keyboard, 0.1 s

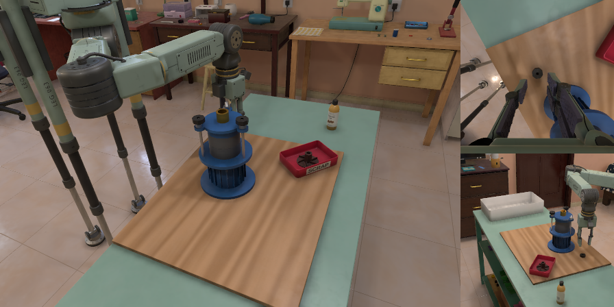R -27 465 807, 0 100 0, 71 0 -71, 37. Base. Camera 572, -4 58 81, 100 6 0

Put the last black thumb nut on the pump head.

> f12 q1
